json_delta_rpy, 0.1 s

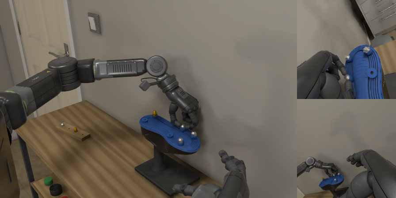R 463 -99 356, -21 95 -22, 93 27 25, 96, tips 15 -12 123, 21 106 124, 4 106 125, -13 107 122, -28 104 102. L 570 319 204, 0 0 -100, -66 75 0, 5, tips 19 -32 107, 18 -60 108, 7 -44 68, -10 -41 61, -22 -40 55. Base. Camera 246 -622 785, 20 88 -43, 97 -24 -6

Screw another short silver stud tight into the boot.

{"left": {"position": {"x": 0.0, "y": 0.3, "z": 0.3}, "rotation": {"roll": 0.2, "pitch": 0.2, "yaw": 5.4}, "grip": 0.08, "thumb": {"thumb_x": 0.2, "thumb_y": 2.2, "thumb_z": 0.3}, "index": {"index_x": 0.0, "index_y": -2.0, "index_z": 0.2}}}
